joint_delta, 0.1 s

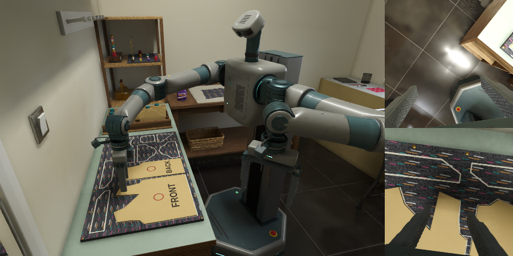R joints 88 -9 -98 46 92 -82 69, 715 122 57, 3 -1 -100, -22 -98 0, 73. L joints 87 99 -77 132 -83 97 -111, 334 513 172, 0 0 -100, 57 -82 0, 128. Torso joints 661. Base. Camera 760 949 679, -35 -83 -44, -92 39 -1

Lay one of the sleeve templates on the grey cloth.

R515570489622503510453500 L499500499501499499501500 T501 B500500500
